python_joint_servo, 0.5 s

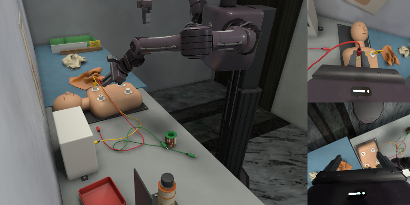R joints -18 146 51 109 -84 55 147, 400 -192 1216, 0 0 -100, 0 100 0, 110. L joints 100 35 -109 101 -37 -26 -19, 634 35 997, 69 -30 -66, 4 -89 45, 13. Torso joints 726. Base. Camera 581 1054 1448, -15 -86 -49, -98 17 1
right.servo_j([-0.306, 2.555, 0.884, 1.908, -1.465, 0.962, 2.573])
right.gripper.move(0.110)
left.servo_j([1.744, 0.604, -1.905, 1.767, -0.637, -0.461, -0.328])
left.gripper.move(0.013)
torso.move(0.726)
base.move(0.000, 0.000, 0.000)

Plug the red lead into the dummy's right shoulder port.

right.servo_j([-0.307, 2.554, 0.885, 1.910, -1.463, 0.961, 2.575])
left.servo_j([1.779, 0.378, -2.052, 1.694, -0.552, -0.701, -0.602])
left.gripper.move(0.000)
